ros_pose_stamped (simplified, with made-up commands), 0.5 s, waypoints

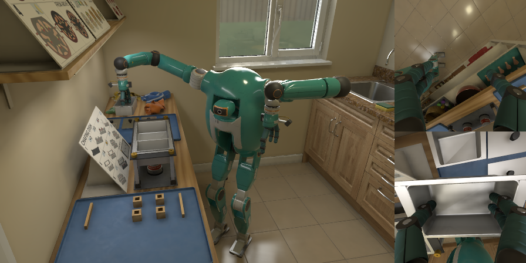R 380 -512 217, 1 0 -100, -80 -60 -1, 100, tips 0 -56 148, 12 61 146, -12 62 147. L 359 342 204, 1 1 -100, 100 1 1, 100, tips 0 59 145, 12 -58 147, -12 -58 147. Base. Camera 1388 708 775, -73 -52 -43, -58 82 -1
right_pose: {position: {x: 0.3804, y: -0.5117, z: 0.2169}, orientation: {x: -0.895, y: 0.447, z: -0.006, w: 0.004}}
right_gripper: {position: 0.1003}
right_thumb: {thumb_x: 0.0000, thumb_y: -0.0556, thumb_z: 0.1475}
right_index: {index_x: 0.0115, index_y: 0.0613, index_z: 0.1460}
right_middle: {middle_x: -0.0115, middle_y: 0.0622, middle_z: 0.1466}
left_pose: {position: {x: 0.3591, y: 0.3420, z: 0.2038}, orientation: {x: 0.703, y: 0.711, z: 0.004, w: 0.000}}
left_gripper: {position: 0.1001}
left_thumb: {thumb_x: 0.0000, thumb_y: 0.0591, thumb_z: 0.1454}
left_index: {index_x: 0.0115, index_y: -0.0582, index_z: 0.1466}
left_middle: {middle_x: -0.0115, middle_y: -0.0581, middle_z: 0.1467}
base: {forward: 0.0000, left: 0.0000, turn_left: 0.000}

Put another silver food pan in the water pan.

right_pose: {position: {x: 0.4053, y: -0.4028, z: 0.2497}, orientation: {x: -0.711, y: 0.703, z: -0.002, w: 0.003}}
right_gripper: {position: 0.1258}
right_thumb: {thumb_x: 0.0000, thumb_y: -0.0692, thumb_z: 0.1441}
right_index: {index_x: 0.0115, index_y: 0.0728, index_z: 0.1425}
right_middle: {middle_x: -0.0115, middle_y: 0.0736, middle_z: 0.1430}
left_pose: {position: {x: 0.3591, y: 0.3423, z: 0.2036}, orientation: {x: 0.703, y: 0.711, z: 0.004, w: 0.000}}
left_gripper: {position: 0.1004}
left_thumb: {thumb_x: 0.0000, thumb_y: 0.0595, thumb_z: 0.1455}
left_index: {index_x: 0.0115, index_y: -0.0582, index_z: 0.1461}
left_middle: {middle_x: -0.0115, middle_y: -0.0582, middle_z: 0.1462}
base: {forward: 0.0001, left: 0.0002, turn_left: 0.000}
